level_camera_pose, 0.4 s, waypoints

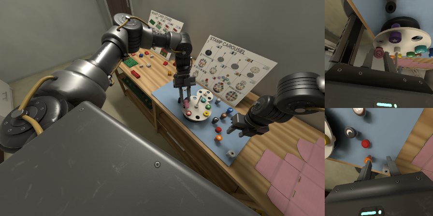R 342 489 187, 0 100 0, 95 0 -30, 43. L 129 475 376, 13 74 -66, 98 0 19, 29. Camera 597, 0 83 56, 100 0 0
R586622297500600500595500470043 L532619344513574434598500519029

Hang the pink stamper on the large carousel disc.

L532614342504596474599500515021
